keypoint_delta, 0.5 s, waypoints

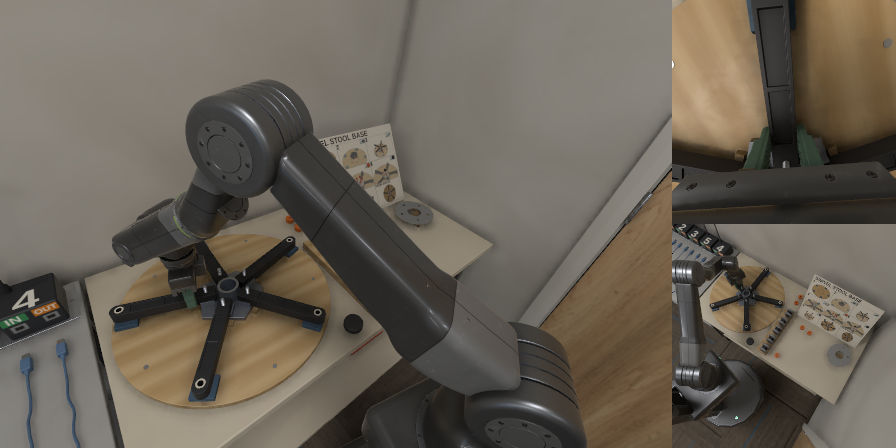R -293 608 471, 0 100 0, -36 0 93, 29. Base. Camera 641, 5 61 79, 100 -9 0

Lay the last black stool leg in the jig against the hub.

R500504500506500487495501515 B500500500
